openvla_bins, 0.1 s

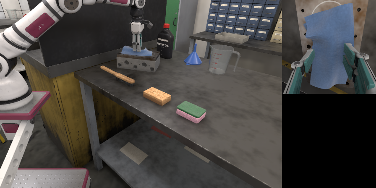R -15 -286 1070, 3 78 62, -29 60 -74, 58. Camera 1281, 1 -86 -50

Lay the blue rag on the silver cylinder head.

128 124 126 126 140 137 129
